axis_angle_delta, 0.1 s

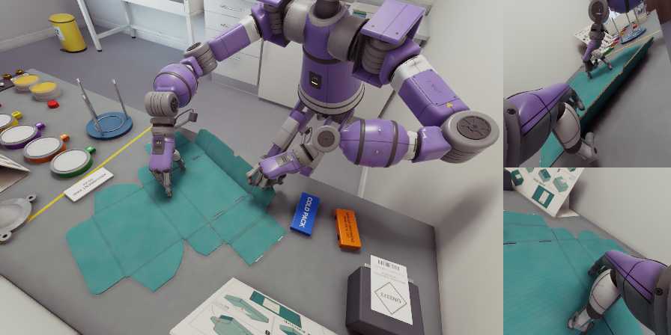R 648 -60 815, -9 15 -99, 83 56 1, 62, tips 18 -7 123, 15 96 126, 6 44 74, -10 40 66. L 484 140 835, 21 -13 -97, -84 48 -25, 31, tips 16 -15 108, 16 -79 109, 6 -44 74, -10 -40 66. Base. Camera 844 378 1378, -53 -42 -74, -68 73 8

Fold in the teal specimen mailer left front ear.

right position: -0.4 0.0 -1.3; rotation: -0.18 0.84 0.51 0.6; gripper: 6.1; thumb: 0.1 0.0 0.0; index: 0.1 -0.4 0.1; middle: 0.0 0.0 0.0; ring: 0.0 0.0 0.0
left position: 1.7 0.5 0.2; rotation: 0.14 0.01 -0.99 3.5; gripper: 3.1; thumb: 0.0 0.0 0.0; index: 0.0 0.0 0.0; middle: 0.0 0.0 0.0; ring: 0.0 0.0 0.0
base: 0.0 0.0 0.0
